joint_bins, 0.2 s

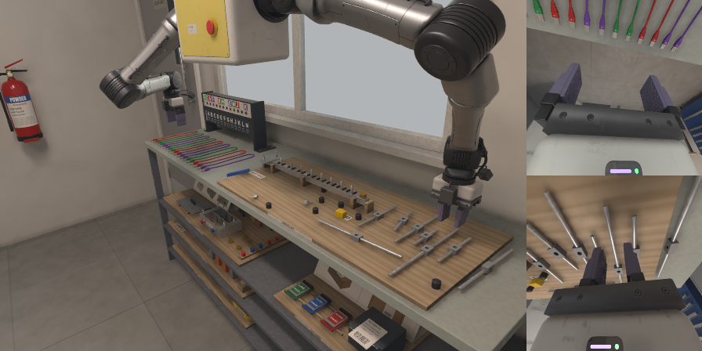R joints -3 76 -49 94 64 -41 22, 256 -541 876, 0 1 -100, -1 -100 -1, 30. L joints -51 17 54 117 48 -91 -33, 39 569 991, 0 0 -100, 0 -100 0, 94. Torso joints 558. Base. Camera -559 -888 1337, 54 75 -38, 80 -60 -6

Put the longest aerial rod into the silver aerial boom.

128 128 128 128 128 128 128 81 128 128 128 128 128 128 128 255 128 128 128 128
